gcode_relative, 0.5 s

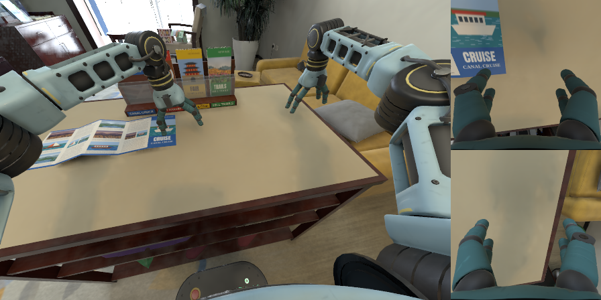R 598 -435 883, 1 -17 -99, 4 -98 17, 112, tips 19 -66 131, 19 66 131, -19 66 131, -19 -66 131. L 561 47 881, 0 -15 -99, 4 -99 15, 108, tips 19 62 131, 19 -62 131, -19 -62 131, -19 62 132. Base. Camera 132 -18 1194, 67 -13 -74, -19 -98 0

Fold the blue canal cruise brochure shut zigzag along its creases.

T1 G91 G1 X0.1 Y0.0 Z0.0
T2 G91 G1 X0.0 Y0.0 Z0.0 A0.0 B0.0 C0.0 S108.1
M100 (base) 0.2 138.4 0.1
